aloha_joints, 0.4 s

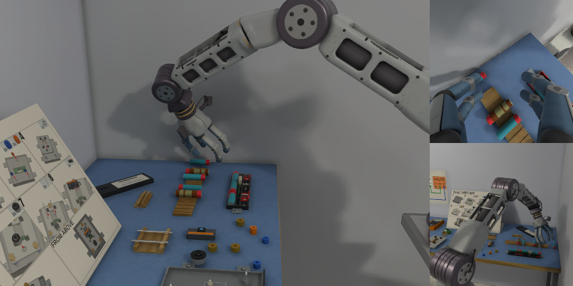R joints 21 53 68 -32 74 -152, 871 -359 66, -36 -40 -84, -79 61 5, 70, tips 18 -43 147, 18 43 147, -18 43 147, -18 -43 147. Torso joints 332. Base. Camera 745 833 492, 9 -94 -32, -100 -9 0
[0.374, 0.921, 1.191, -0.557, 1.299, -2.648, 0.55, 0.018, -0.043, 0.147, 0.018, 0.043, 0.147, -0.018, 0.043, 0.147, -0.018, -0.043, 0.147, 0.332, 0.000, 0.000, 0.000]

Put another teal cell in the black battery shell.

[0.332, 0.921, 1.269, -0.821, 1.200, -2.663, 0.55, 0.018, -0.043, 0.147, 0.018, 0.042, 0.147, -0.018, 0.043, 0.147, -0.018, -0.043, 0.147, 0.332, 0.000, 0.000, 0.000]
